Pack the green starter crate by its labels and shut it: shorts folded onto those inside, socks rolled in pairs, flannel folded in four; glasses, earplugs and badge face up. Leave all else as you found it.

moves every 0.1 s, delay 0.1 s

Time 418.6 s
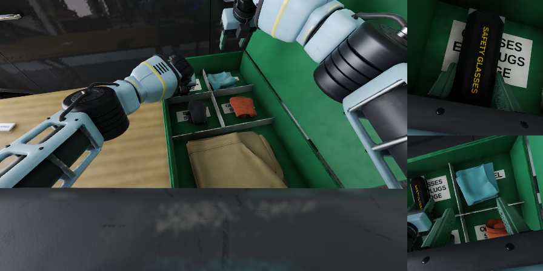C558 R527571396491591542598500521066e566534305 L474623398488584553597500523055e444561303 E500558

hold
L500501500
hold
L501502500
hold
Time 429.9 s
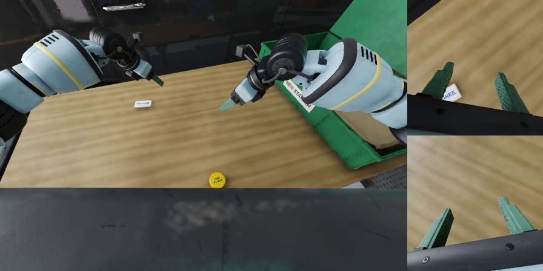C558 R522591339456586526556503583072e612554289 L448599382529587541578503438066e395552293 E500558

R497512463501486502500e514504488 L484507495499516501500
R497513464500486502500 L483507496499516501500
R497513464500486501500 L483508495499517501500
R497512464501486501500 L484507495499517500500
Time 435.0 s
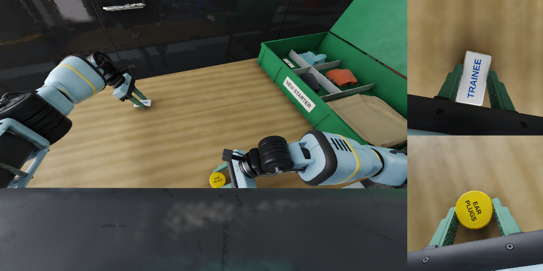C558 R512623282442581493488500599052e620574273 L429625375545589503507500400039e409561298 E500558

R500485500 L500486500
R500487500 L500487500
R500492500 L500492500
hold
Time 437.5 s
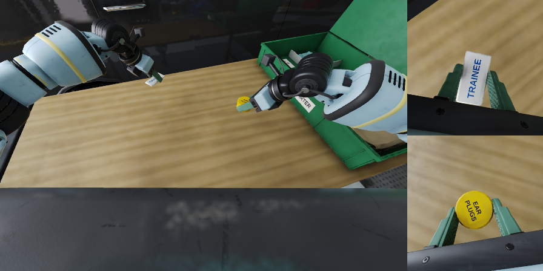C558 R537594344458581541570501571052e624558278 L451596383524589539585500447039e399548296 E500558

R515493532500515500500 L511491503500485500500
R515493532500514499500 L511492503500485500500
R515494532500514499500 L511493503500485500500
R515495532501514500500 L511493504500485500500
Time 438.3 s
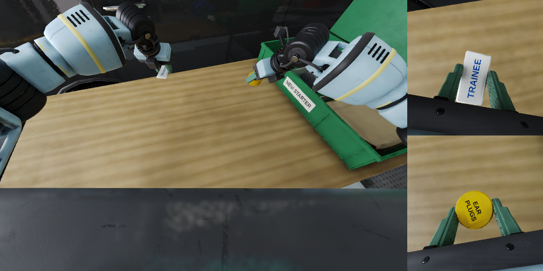C558 R551588373479581555594501535052e614555287 L461589385505589545599500489039e410543301 E500558

R515498531501514499500 L511495502500485501500
R516497531500515500500 L511494502500485500500
R516498531500514500500 L511494502500486500500
R515498531500514500500 L511495502500486500500
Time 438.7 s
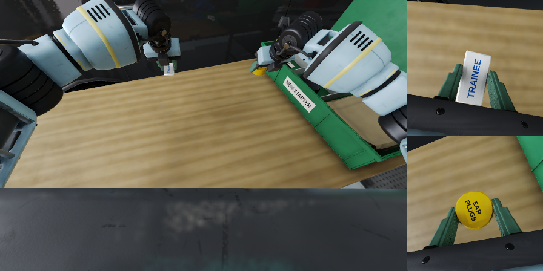C558 R557587387492581558599500514052e606554293 L466587386494589545599500512039e419541304 E500558

R513498529501513500500 L510496502500486500500
R508499517501508499500 L506497501
R503499505 L502499500500498500500
hold
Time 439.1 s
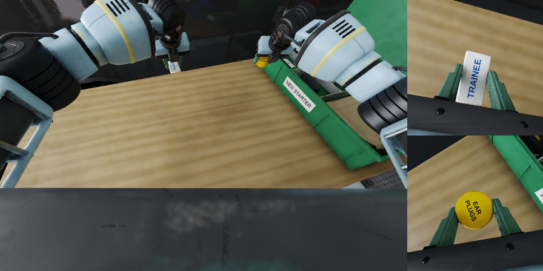C558 R563587398502581558600500496052e597551298 L470585387486589543595500530039e427540305 E500558

L501500500500500500500
hold
hold
L499500500
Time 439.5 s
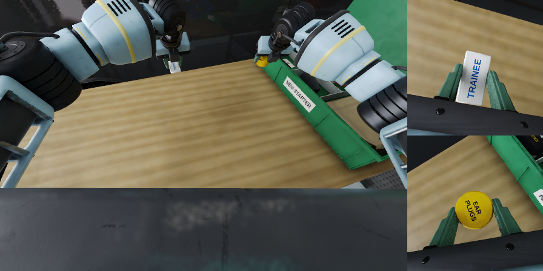C558 R563586398503581559600500496052e597551298 L470585387486589543595500530039e428540305 E500558

B500499500
B501496501
B501494502
B502491503
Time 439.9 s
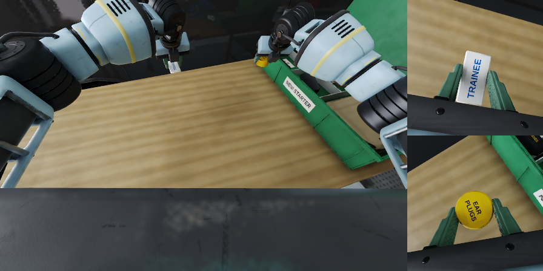C558 R563586398503581559600500496052e598551298 L470585387486589543595500530039e428540306 E500558

B502489504
B503487505
B503484506
B503482507
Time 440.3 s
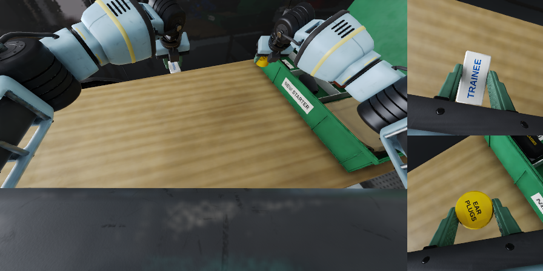C558 R563586398502581559600500496052e597551298 L470585387486589543595500530039e428540305 E500558

B504480507
B504478507
B505475508
B505473510
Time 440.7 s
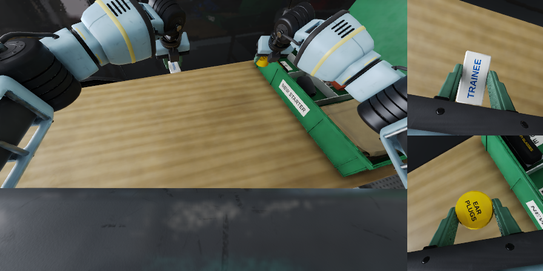C558 R563586398502581559600500496052e597551298 L470585387486589543595500530039e428540305 E500558

B506472510
B506470511
L500500500 B506469511
B506467512
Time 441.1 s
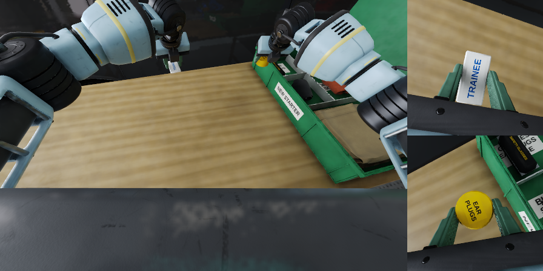C558 R563586398502581559600500496052e597551298 L470585387486589543595500530039e428540305 E500558

B507466512
B508464512
B508464512
B507463513
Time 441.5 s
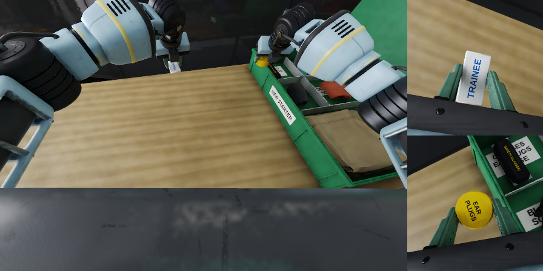C558 R563586398502581559600500496052e597551298 L470585387486589543595500530039e428540306 E500558

B507462514
B508461514
B508461514
R500501501 B508461514
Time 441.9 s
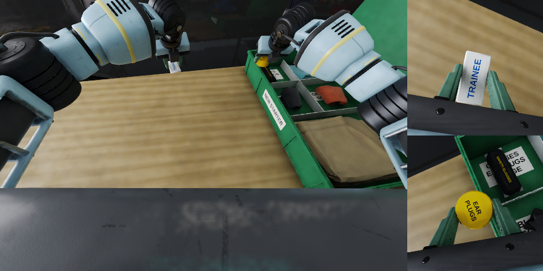C558 R563586398502581559600500496052e597551298 L470585387486589543595500530039e428540306 E500558

B508461514
B508460514
B508461514
B508461514
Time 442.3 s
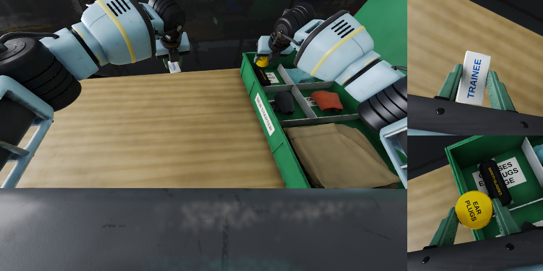C558 R563586398502581559600500496052e597551298 L470585387486589543595500530039e428540306 E500558

B508462513
B507463513
B507463513
B507463513
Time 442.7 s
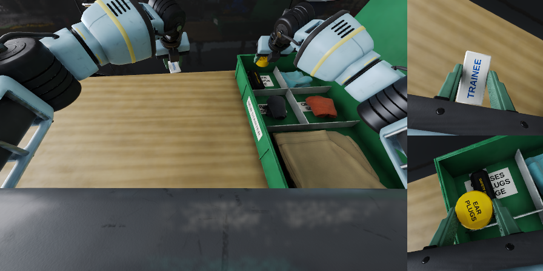C558 R563586398502581559600500496052e597551298 L470585387486589543595500530039e428540305 E500558

B507465512
B507467512
B507468511
B506469511
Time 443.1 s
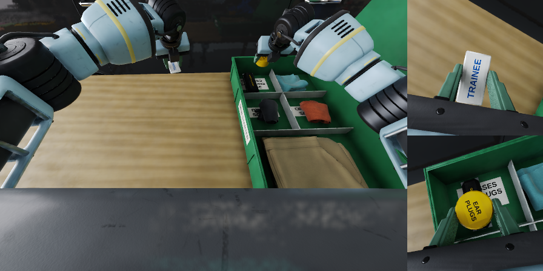C558 R563586398502581559600500496052e597551298 L470585387486589543595500530039e427540305 E500558

B506471511
B505473510
B505474509
B505476508
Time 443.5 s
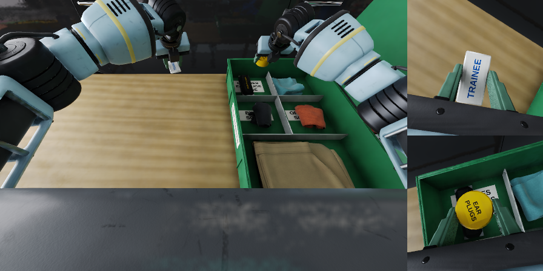C558 R563586398502581559600500496052e597551298 L470585387486589543595500530039e427540305 E500558

B504479507
B503481507
B503483506
B503485505
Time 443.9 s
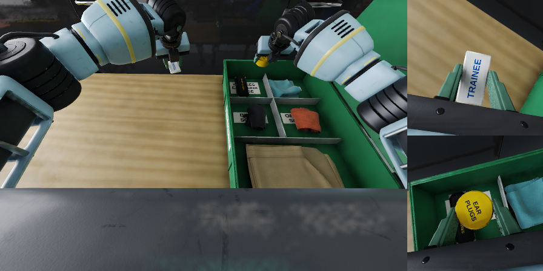C558 R563586398502581559600500496052e597551298 L470585387486589543595500530039e428540305 E500558

B503488504
B502490504
B501493503
B501495502
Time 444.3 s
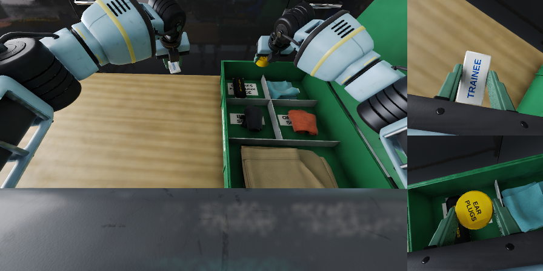C558 R563586398502581559600500496052e597551298 L470585387486589543595500530039e428540305 E500558

hold
hold
hold
hold
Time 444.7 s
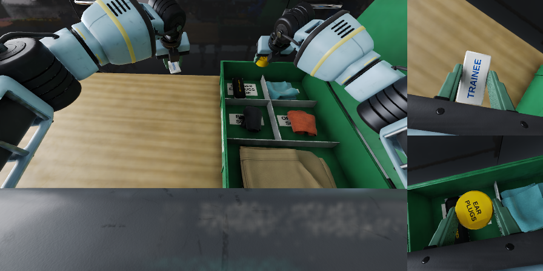C558 R563586398502581559600500496052e597551298 L470585387486589543595500530039e428540305 E500558

hold
hold
hold
R500502501
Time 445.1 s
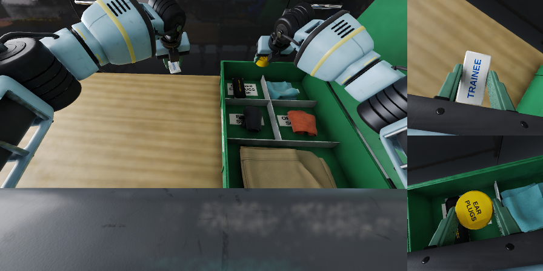C558 R563586398502581559600500496052e597551298 L470585387486589543595500530039e428540305 E500558

R501512505
R502523511
R502528513500501500500
R501528513
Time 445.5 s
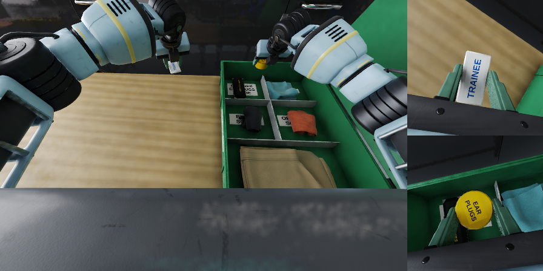C558 R563591401502581559600500496052e594553299 L470585387486589543595500530039e428540306 E500558

R501525509
R501522505
R501521504
R501520504
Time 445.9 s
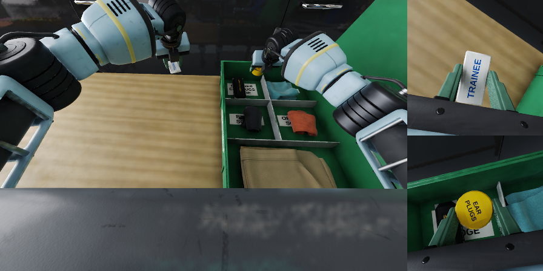C558 R564603405503581559600500495052e589557300 L470585387486589543595500530039e428540305 E500558

R501520504
R501521504
R500520503
R500518501
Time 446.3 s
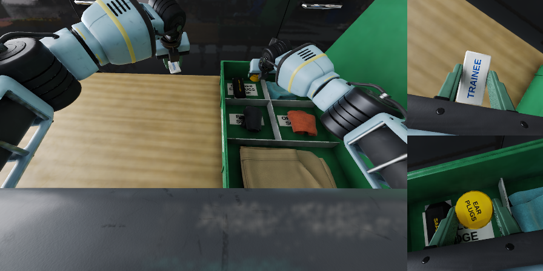C558 R564612407503581559600500495052e583561300 L470585387486589543595500530039e428540305 E500558

R500518499
R500518499
R500513500
R499507500
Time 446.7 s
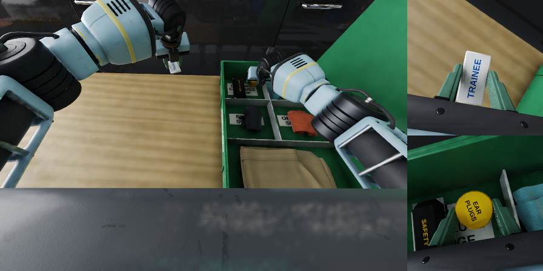C558 R564620407503581559600500495052e580564300 L470585387486589543595500530039e428540305 E500558

R500504500
R500504500
R500504500
R500504500
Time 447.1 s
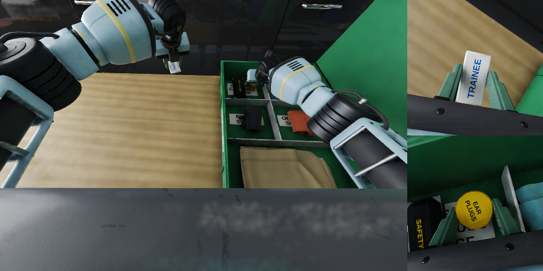C558 R564622407503581559600500495052e578565300 L470585387486589543595500530039e428540305 E500558

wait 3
R500500500
R500501500
R500502500
R500502500
hold
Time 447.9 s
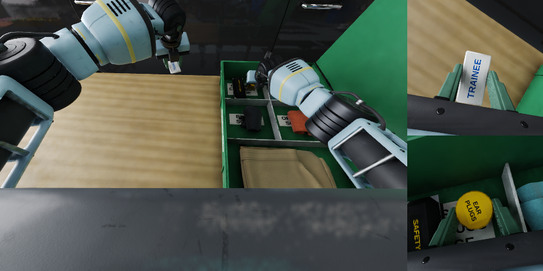C558 R564624407503581559600500495052e578565301 L470585387486589543595500530039e428540306 E500558

hold
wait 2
R500502500499500500510
R500502500499500500503
hold
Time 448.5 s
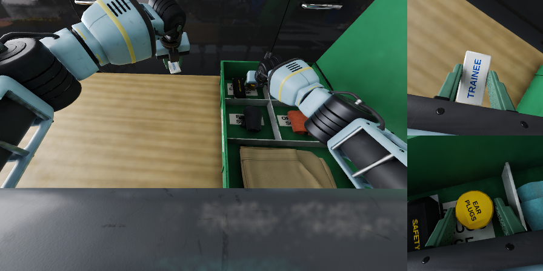C558 R564624407502581558600500495062e577565301 L470585387486589543595500530039e428540305 E500558

R500499500500500500505
hold
hold
R501494499
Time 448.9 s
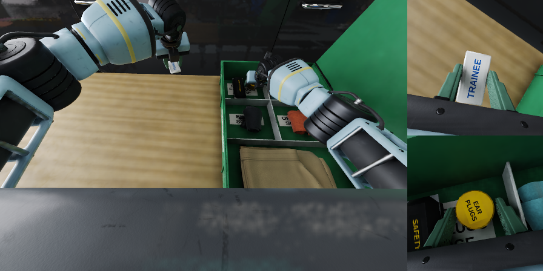C558 R564624407502581558600500495062e577565301 L470585387486589543595500530039e428540305 E500558

R500483498
R500475497
R500474496
R500471495
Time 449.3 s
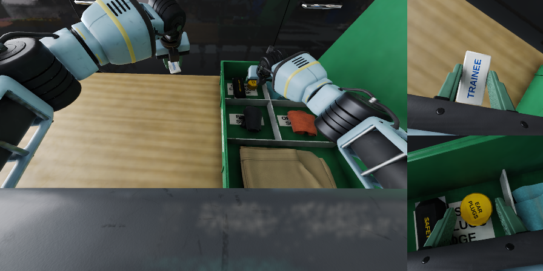C558 R564616406502581558600500495062e582563300 L470585387486589543595500530039e428540305 E500558

R498467494
R498464492
R498463492500500500500
R499472494
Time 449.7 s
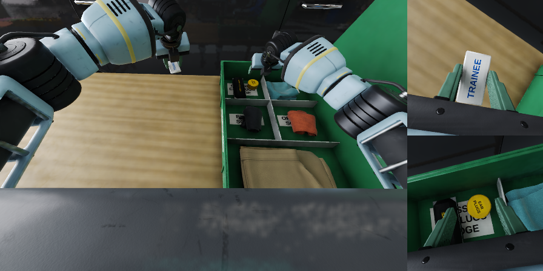C558 R564601403503581559600500495062e590558299 L470585387486589543595500530039e428540305 E500558

R499487497
R500499499500500500500
hold
hold
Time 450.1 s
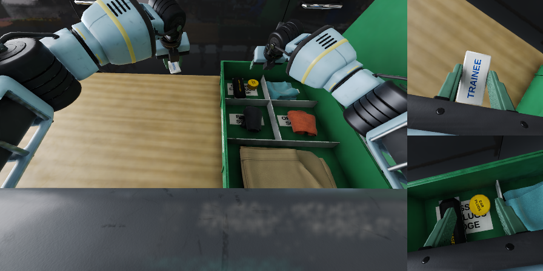C558 R563596402503581559600500495062e593555299 L470585387486589543595500530039e428540305 E500558

R486492499498498500500 L499500499500501500500
R472485497497496500496 L497501499500503500500
R466482496497496500500 L496502499500503500500
R467484495496496499497 L496502499500503500500
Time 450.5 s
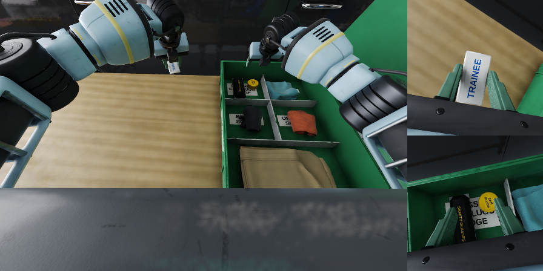C558 R556592401500582557600500499058e590553300 L469585387487589544596500528039e426540305 E500558

R468483496496496499500 L497502499500503500500
R468483496496496500497 L497502499500503500500
R467483495496496500500 L497502499500503500500
R468483495497496500497 L497501500500503500500
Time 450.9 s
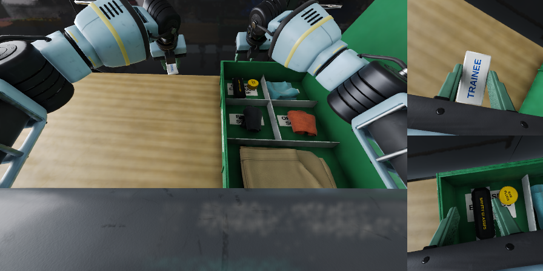C558 R541585399498586552600499505052e581548303 L468586387489589544597500523039e424540305 E500558

R468483496497496500500 L497502499500503500500
R468483496496496500500 L497502499500503500500
R468483495496496500500 L497502499500503500500
R467483495496495500496 L496501499500503499500
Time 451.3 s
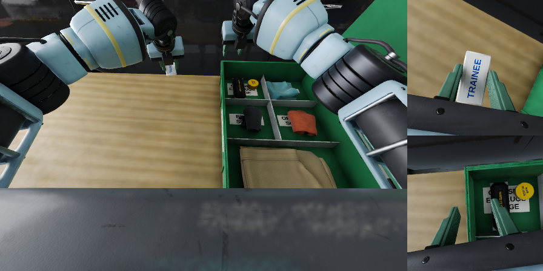C558 R527577397495588547599500512049e570543305 L467587386491589545598500519039e421541304 E500558

R468483495496495500500 L497501499500503499500
R470484496497496499500 L497501499500503500500
R481491497
hold
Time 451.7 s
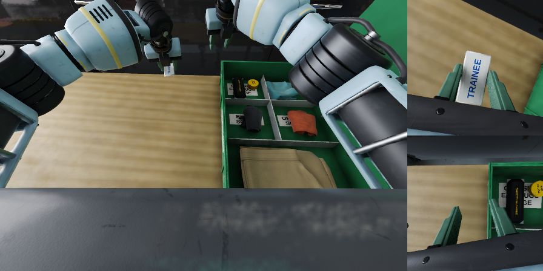C558 R514570395493591542598500518045e554535305 L465587386494589545599500514039e419542304 E500558

hold
hold
R500499500 B500500499
B500496491
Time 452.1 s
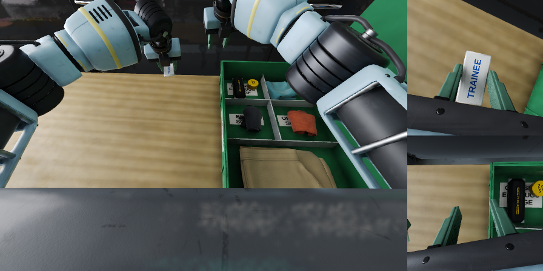C558 R514570395493591542598500518045e552535304 L465587386493589545599500514039e418542304 E500558

B499489476
B498482459
R505500500500500501500 B497476446
B496472437
